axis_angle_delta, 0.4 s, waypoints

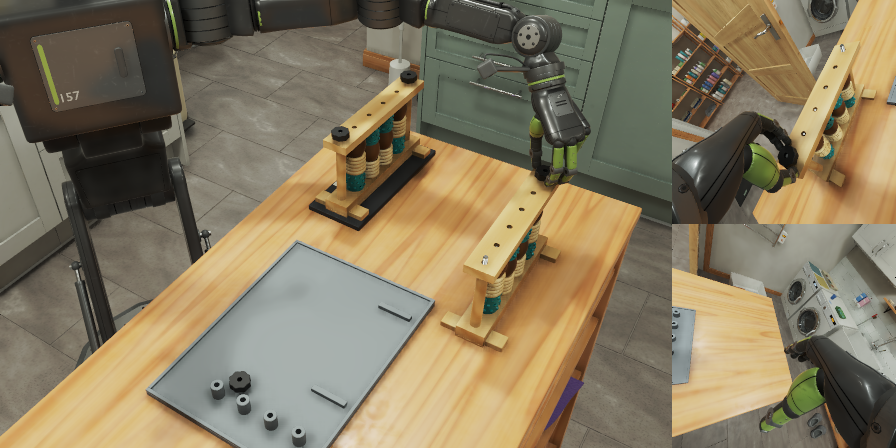R 580 -179 341, 0 0 -100, 100 0 0, 96, tips 15 -12 123, 21 106 124, 4 106 125, -13 107 122, -28 104 102. L 487 682 181, 0 0 -100, -100 -4 0, 33, tips 15 -22 124, 24 -70 125, 6 -70 125, -10 -43 56, -22 -42 51. Base. Camera 1302 27 938, -71 24 -66, 34 94 -2

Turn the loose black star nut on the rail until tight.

right position: 0.0 0.0 0.0
left position: -0.1 -0.1 0.0; rotation: 0.01 0.00 1.00 34.8; gripper: 4.4; thumb: 0.0 0.5 0.0; index: 0.0 -0.6 0.0; middle: 0.0 -0.7 0.0; ring: 0.0 0.1 0.5; little: 0.1 0.3 0.7
base: 0.0 0.0 0.0
